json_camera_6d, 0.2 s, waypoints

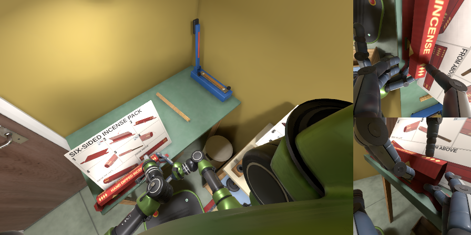R -106 275 803, -98 -5 19, 11 -94 33, 126, tips 0 -104 126, 12 74 146, -12 32 148. L -118 244 760, -7 18 98, -59 -80 10, 53, tips 0 37 146, 12 -34 147, -12 -34 147. Base. Head -20 57. Camera 1661, 1 -53 -85
{"right": {"position": [-0.106, 0.275, 0.803], "rotation": [-0.164, -0.342, -0.925, 0.113, -0.938, 0.327], "gripper": 0.126, "thumb": [0.000, -0.104, 0.126], "index": [0.012, 0.074, 0.146], "middle": [-0.012, 0.032, 0.148]}, "left": {"position": [-0.118, 0.244, 0.760], "rotation": [-0.800, 0.576, -0.165, -0.595, -0.798, 0.100], "gripper": 0.053, "thumb": [0.000, 0.037, 0.146], "index": [0.012, -0.034, 0.147], "middle": [-0.012, -0.034, 0.147]}, "base": [0.000, 0.000, 0.000], "head": [-0.351, 0.999]}

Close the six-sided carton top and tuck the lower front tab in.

{"right": {"position": [-0.107, 0.282, 0.812], "rotation": [-0.184, -0.382, -0.906, 0.108, -0.924, 0.367], "gripper": 0.126, "thumb": [0.000, -0.104, 0.126], "index": [0.012, 0.074, 0.147], "middle": [-0.012, 0.031, 0.145]}, "left": {"position": [-0.115, 0.252, 0.767], "rotation": [-0.802, 0.573, -0.170, -0.592, -0.800, 0.096], "gripper": 0.051, "thumb": [0.000, 0.035, 0.146], "index": [0.012, -0.034, 0.147], "middle": [-0.012, -0.034, 0.147]}, "base": [0.000, 0.000, 0.000], "head": [-0.352, 0.999]}
